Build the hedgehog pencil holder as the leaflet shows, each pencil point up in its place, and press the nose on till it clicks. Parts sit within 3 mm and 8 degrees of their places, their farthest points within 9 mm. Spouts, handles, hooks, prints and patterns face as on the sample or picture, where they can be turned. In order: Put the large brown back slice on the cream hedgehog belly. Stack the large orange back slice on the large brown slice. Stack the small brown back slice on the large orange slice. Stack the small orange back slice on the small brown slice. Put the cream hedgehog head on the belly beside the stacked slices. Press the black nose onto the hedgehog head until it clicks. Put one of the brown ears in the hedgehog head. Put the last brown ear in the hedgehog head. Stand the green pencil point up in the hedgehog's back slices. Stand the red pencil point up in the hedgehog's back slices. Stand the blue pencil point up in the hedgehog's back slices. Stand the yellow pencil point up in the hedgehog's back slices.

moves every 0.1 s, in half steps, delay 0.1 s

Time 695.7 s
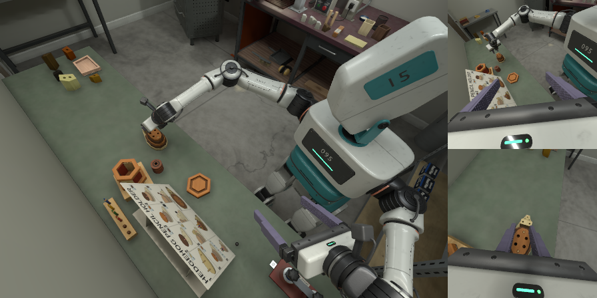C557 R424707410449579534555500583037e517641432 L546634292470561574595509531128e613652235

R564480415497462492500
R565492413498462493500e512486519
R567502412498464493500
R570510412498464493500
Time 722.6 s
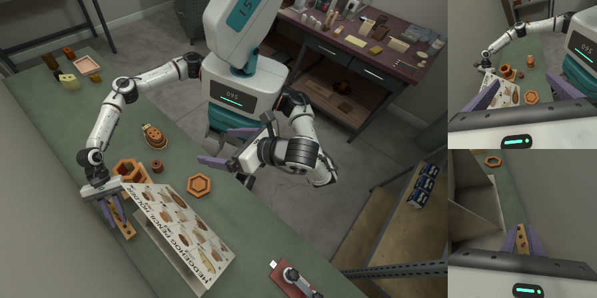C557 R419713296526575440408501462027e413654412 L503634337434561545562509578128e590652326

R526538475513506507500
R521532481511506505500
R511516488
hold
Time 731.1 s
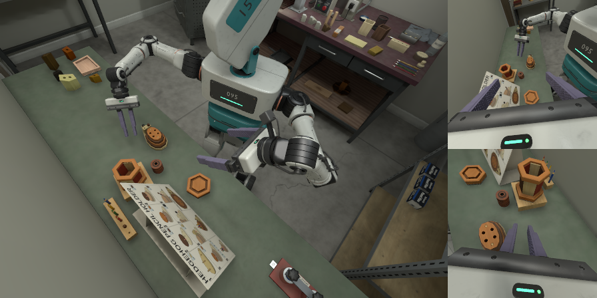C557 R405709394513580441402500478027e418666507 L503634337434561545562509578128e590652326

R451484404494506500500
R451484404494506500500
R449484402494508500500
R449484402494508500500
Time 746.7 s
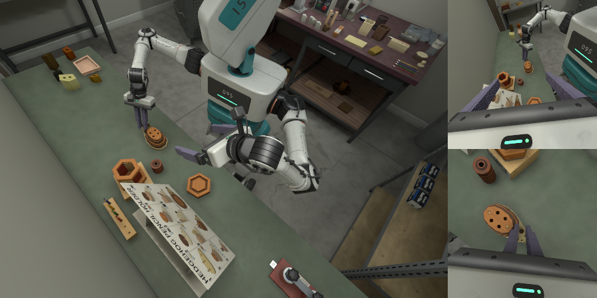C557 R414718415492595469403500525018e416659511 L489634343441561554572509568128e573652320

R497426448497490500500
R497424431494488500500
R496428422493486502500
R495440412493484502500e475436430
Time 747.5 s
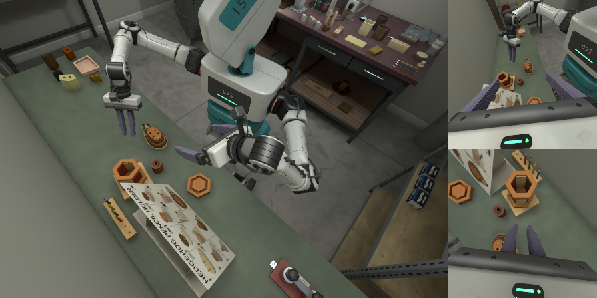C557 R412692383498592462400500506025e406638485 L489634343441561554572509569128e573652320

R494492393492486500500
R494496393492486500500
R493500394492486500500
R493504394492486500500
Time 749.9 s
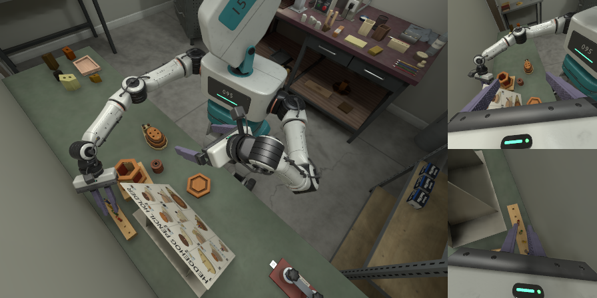C557 R407716308517585450405500468025e423653412 L489634343441561554572509568128e573652320

R500524500
R500512500
hold
hold
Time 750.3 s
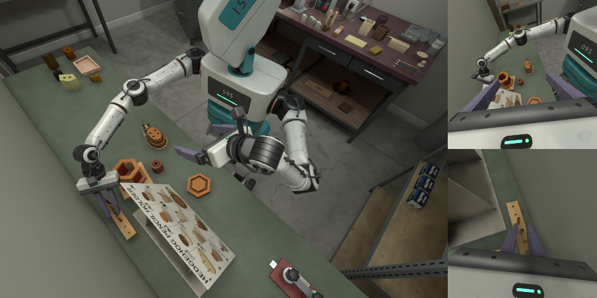C557 R407720308517584449405500468025e423657412 L489634343441561554572509568128e573652320

R500500500500500500474
hold
hold
hold
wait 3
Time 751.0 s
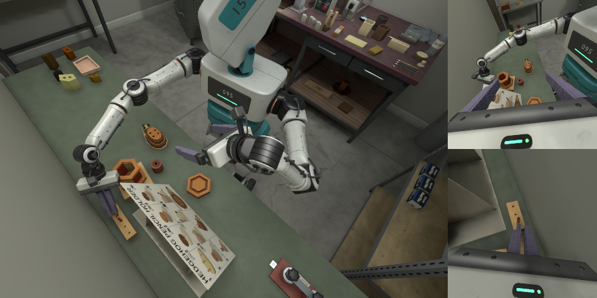C557 R407720308517584449405500468008e423657412 L489634343441561554572509568128e573652320

hold
R500480500
R500460500
R499446501
R500440500
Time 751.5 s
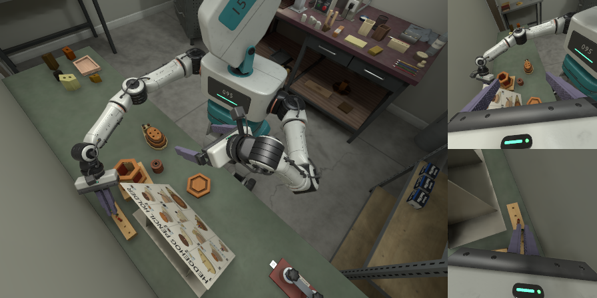C557 R407716308517584449405500468008e422655413 L489634343441561554572509568128e573652320

R500422500500498500500
R503406503500496500500
R505400513500496500500
R508404527500494500500
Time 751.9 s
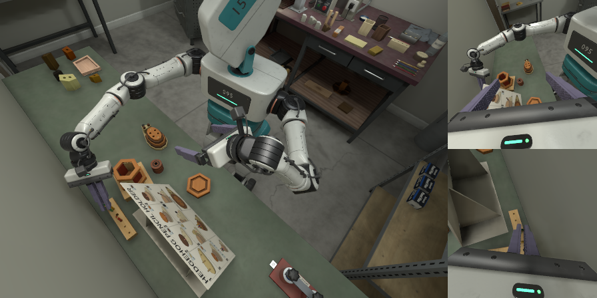C557 R407699309518584449406500467008e423647413 L489634343441561554572509568128e573652320

R513426548500494500500
R517450566501496499500e451458578
R521470583501494499500e448468596
R525482595501494499500
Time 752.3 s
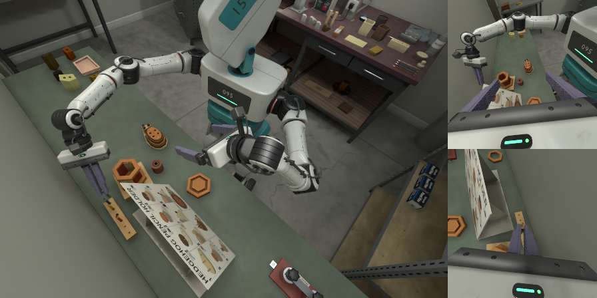C557 R410683318519584450407499464008e416637424 L489634343441561554572509568128e573652320

R527490602501494499500
R528496604501494499500
R528502604501494499500
R528504604501494499500
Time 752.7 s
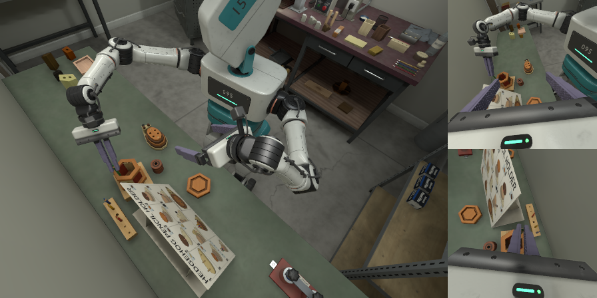C557 R415680339521584450408499460008e406634447 L489634343441560554572509568128e573652320

R528504604501494499500
R528506604501494499500
R528514604501494499500e500518596
R527520602501494499500
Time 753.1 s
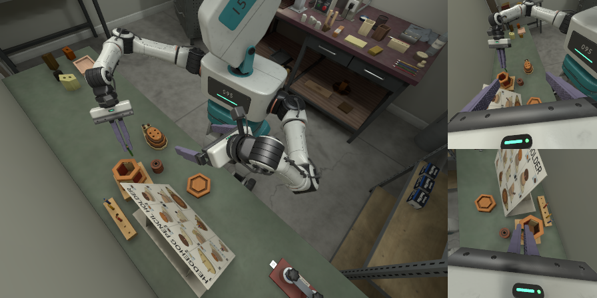C557 R422680362523584451410499457008e403637469 L489634343441560554572509568128e573652320

R527526600
R525532598503494500500
R525540595501494499500
R525550593501494499500
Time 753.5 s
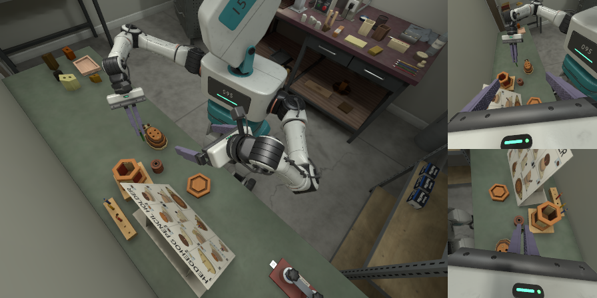C557 R428686384524584452411499454008e406644490 L489634343441560554572509568128e573652320

R522554587
R521554580503496500500
R514550558503496500500
R508542529
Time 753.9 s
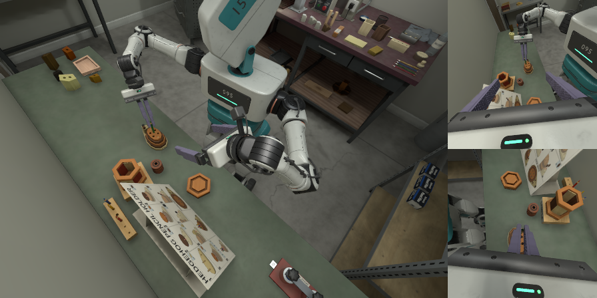C557 R433697403526584452413499451008e414655508 L489634343441561554572509568128e573652320

R503528508501498499500
R501512501
hold
hold
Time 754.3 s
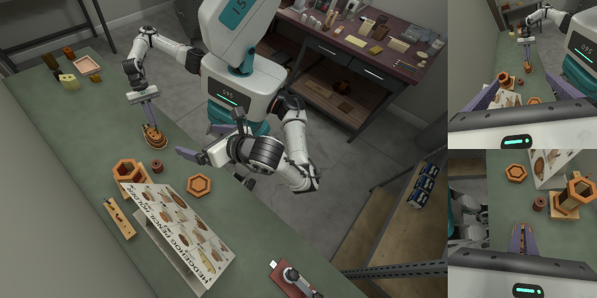C557 R434703406527584454414500450008e417657512 L489634343441561554572509568128e573652320

R500504500
R501510499500502500500
R501512499
R500512500
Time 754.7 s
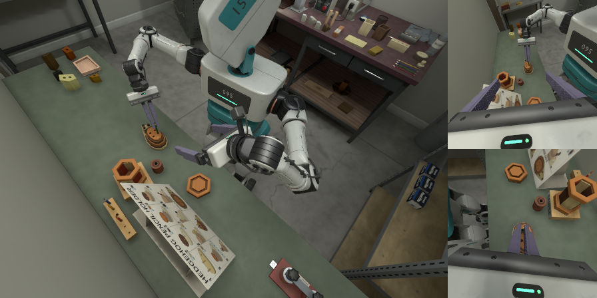C557 R435704406527584453413500450008e417657512 L489634343441561554572509568128e573652320

R500520500
R500528500
R500528500
R500522500
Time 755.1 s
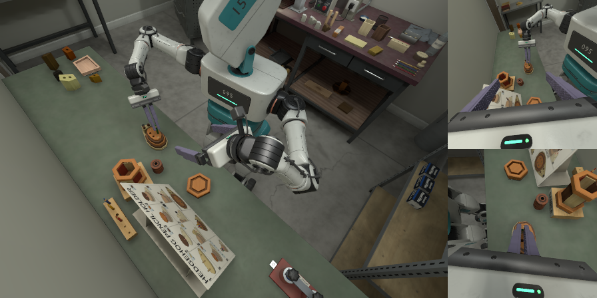C557 R434709406527584453413500450008e417657513 L489634343441561554572509568128e573652320

R500512500
hold
hold
R499502501501500501510
R499502501501500501507
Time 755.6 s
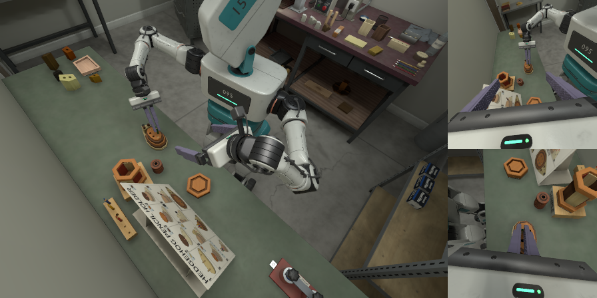C557 R435711406527584453413500450008e417657513 L489634343441561554572509568128e573652320

hold
hold
hold
hold
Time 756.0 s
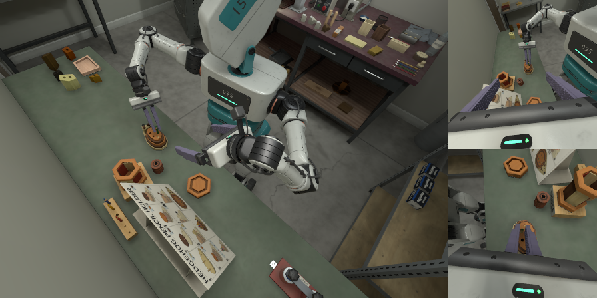C557 R434711407526585454413500450015e417657513 L489634343441561554572509568128e573652320

hold
hold
hold
hold
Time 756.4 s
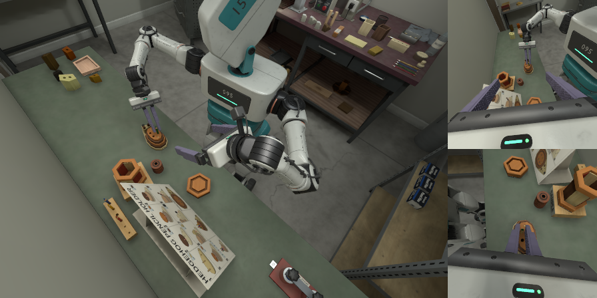C557 R434711407526585454413500450015e417657513 L489634343441561554572509568128e573652320

hold
hold
hold
R500478500
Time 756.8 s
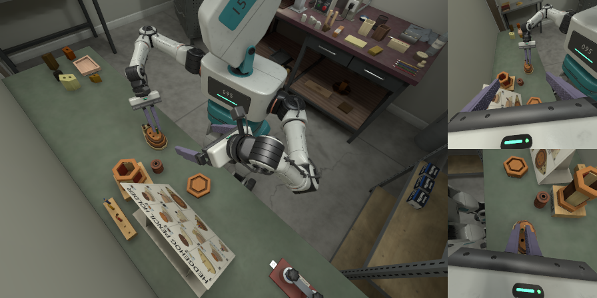C557 R434711407526585454413500450015e417657513 L489634343441561554572509568128e573652320

R500454497
R498440490
R495438476500502500510
R489446445499504499500
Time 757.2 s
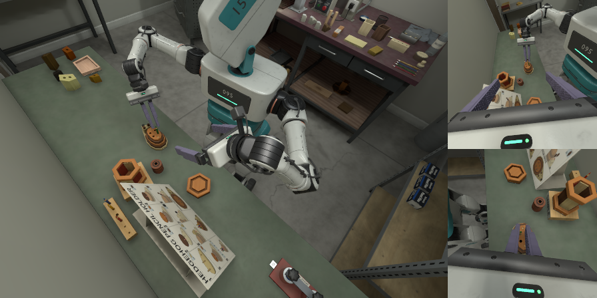C557 R434701405526585454413500451015e416656511 L489634343441561554572509568128e573652320

R483458416499506499500
R480464402499506499500e459454409
R480466402497506500500e469450410
R479466400497508500500
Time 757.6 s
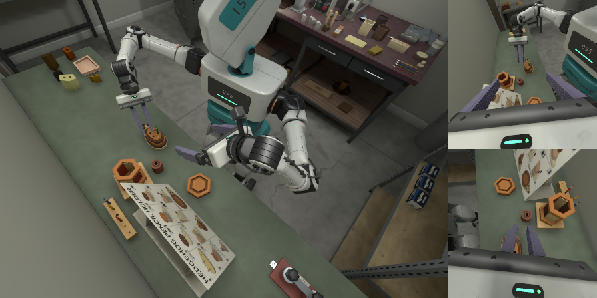C557 R430692387525584452411500454025e407649496 L488634343441561554572509569128e573652320

R479470400497508500500
R479480397497508500500
R477488396497508500500
R477500396497508500500e500480409
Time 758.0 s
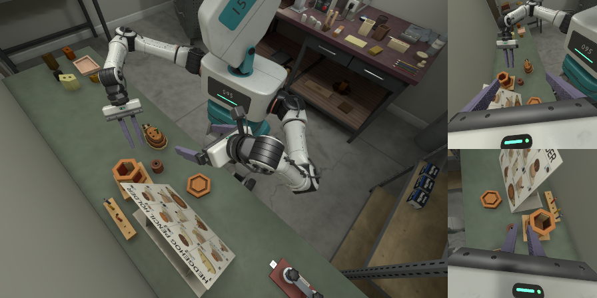C557 R426686365523584450409500459025e403640475 L489634343441561554572509569128e573652320

R477510396497508500500e506484409
R476520397497508500500e510494411
R477530399497508500500e513504413
R479540403497506500500
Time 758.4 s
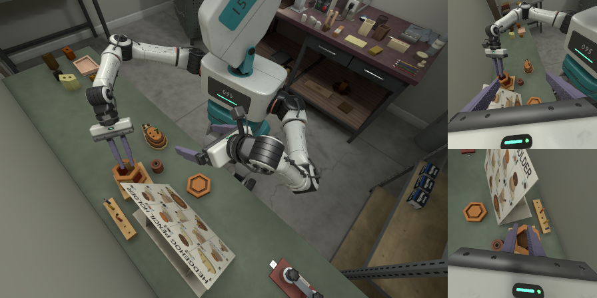C557 R421689342521583448407501464025e404637455 L489634343441561554572509569128e573652320

R479546406496506502500
R478550407496508502500
R478552407497508500500
R478552410499508501500
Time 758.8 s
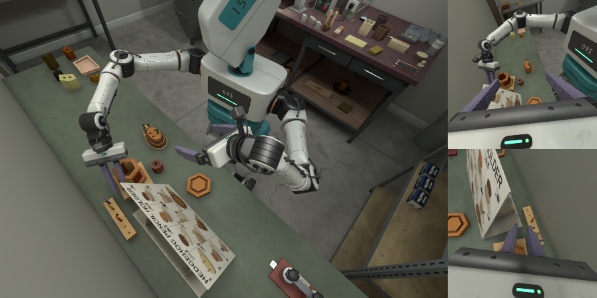C557 R417698322519582446405501468025e409641435 L489634343441561554572509569128e573652320

R478550416499508501500
R483540434
R487528455496504502500
R491516478
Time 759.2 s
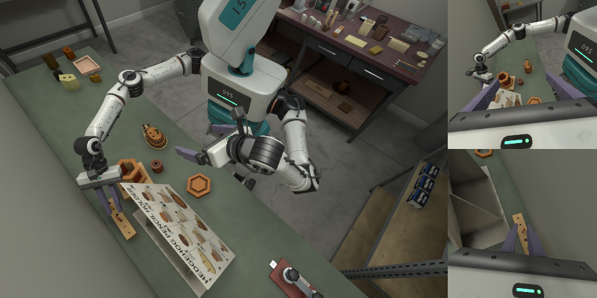C557 R413707305517582446404501472025e419649416 L489634343441561554572509569128e573652320

R494506492499502501500
hold
hold
R499518501
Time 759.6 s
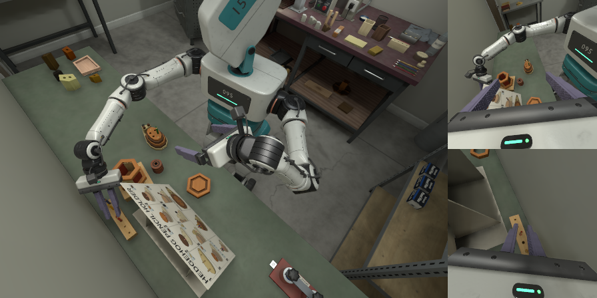C557 R412709303516582444404500473025e422651413 L489634343441561554572509568128e573652320

R496534502
R497542500
R500542500
R500534500
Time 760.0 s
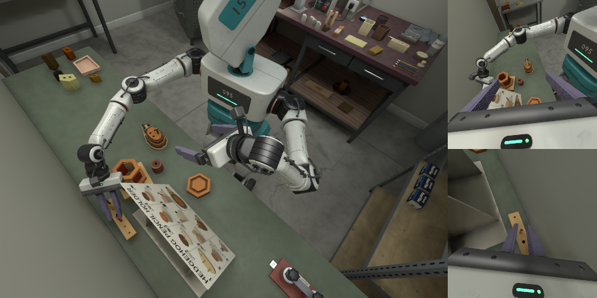C557 R412716303516582444404500473025e422654413 L489634343441561554572509568128e573652320

R500524500
R500512500
hold
hold
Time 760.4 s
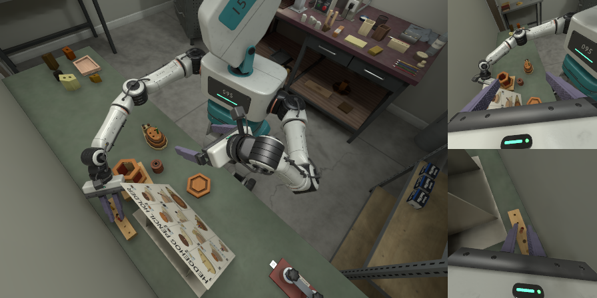C557 R412720303516582444404500473025e422657413 L489634343441561554572509568128e573652320

R500500500500500500475
hold
hold
hold
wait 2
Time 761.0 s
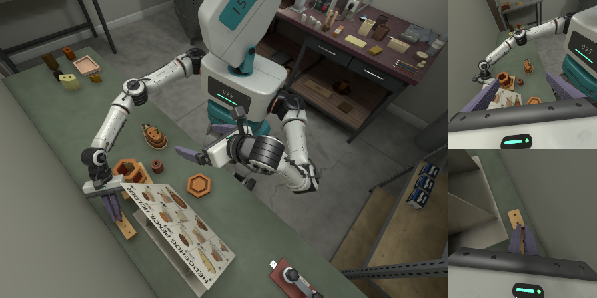C557 R412720303516582444404500473008e422657413 L489634343441561554572509568128e573652320

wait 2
R500480500
R500460500
R500446503
R502440507
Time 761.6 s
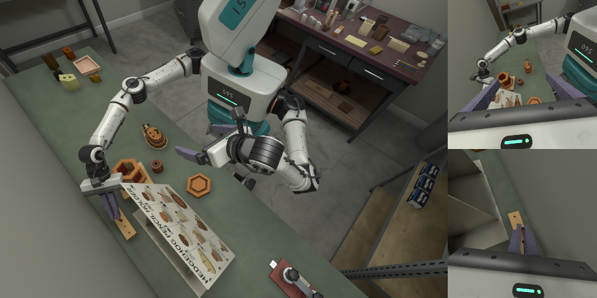C557 R412714303515582444404500473008e422655413 L489634343441561554572509568128e573652320

R503424523500498500500
R505412538500496500500
R507406548501494499500e473444549
R510408553501494499500e476444549
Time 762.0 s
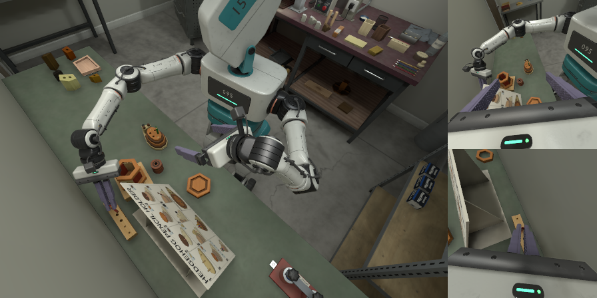C557 R413697309516582444404499471008e417646419 L489634343441561554572509568128e573652320

R512414560501492499500
R512422569501492499500
R514434582501494499500
R515448592500494500500
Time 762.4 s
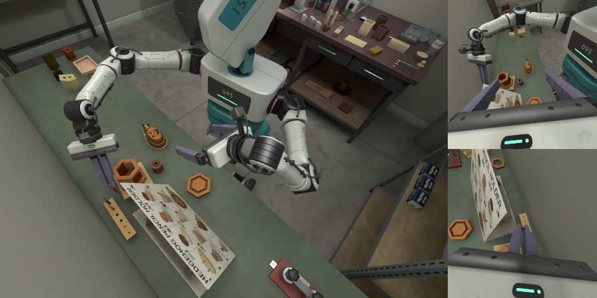C557 R415679323519582445406500467008e412635432 L489634343441561554572509568128e573652320

R517464599500492500500
R517476604501492499500
R516488606503492497500
R516494606501492499500e487508595
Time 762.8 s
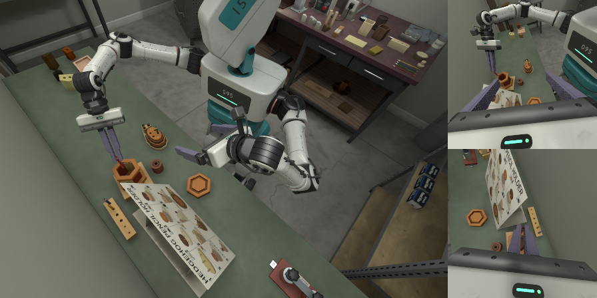C557 R419671345521581446407499463008e406633452 L489634343441560554572509568128e573652320

R517502607501492499500
R520510607503494500500
R517518604503494500500
R516526603501492499500
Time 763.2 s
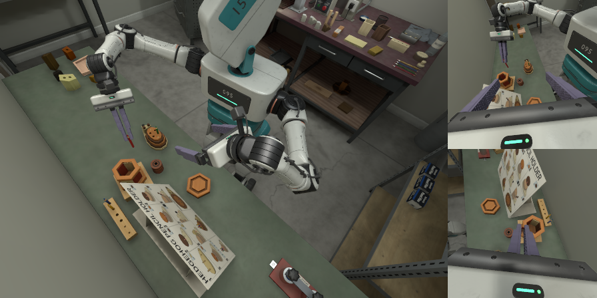C557 R423672368523582447409499458008e404636474 L489634343441560554572509568128e573652320

R516538600501492499500
R515552594501492499500
R514568582501492499500
R511580570501494499500
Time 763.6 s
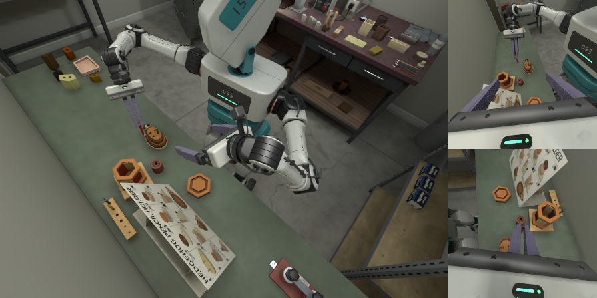C557 R427681389526581448411499454008e407646494 L489634343441560554572509568128e573652320

R509582561503494500500
R509576552
R505562532500496500500
R503544514
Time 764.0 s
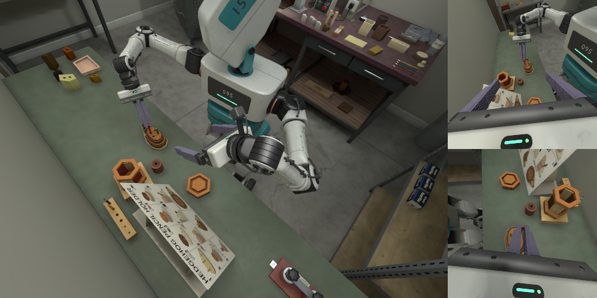C557 R429698402528582450413500451008e414655508 L489634343441561554572509568128e573652320

R502524504
hold
hold
hold
hold
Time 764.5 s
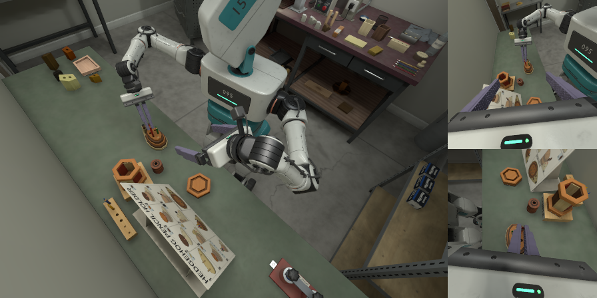C557 R429703402529581450414500450008e416656511 L489634343441561554572509568128e573652320

hold
R499498499
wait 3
R503504500
R503510500503502500500
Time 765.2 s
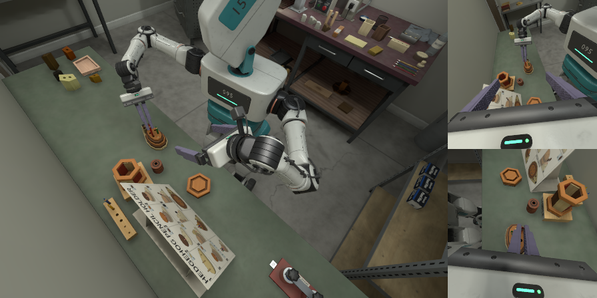C557 R429703402529581450414500450008e416656511 L489634343441561554572509568128e573652320

R501512501
R500512500500500500500
R500520500
R500530500
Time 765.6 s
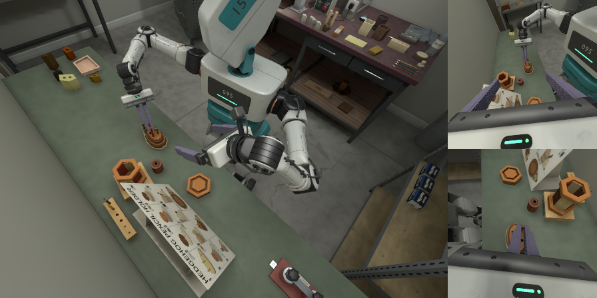C557 R429705402529582450413500450008e416656511 L489634343441561554572509568128e573652320

R500528500
R500522500
R500512500
hold
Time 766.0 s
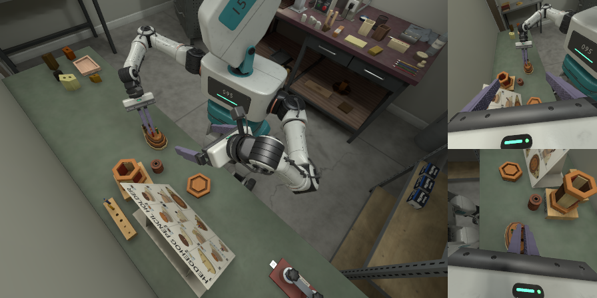C557 R429711402529582450413500450008e416656511 L489634343441561554572509568128e573652320

hold
R500502500500500500510
R500502500500500500507
hold
hold
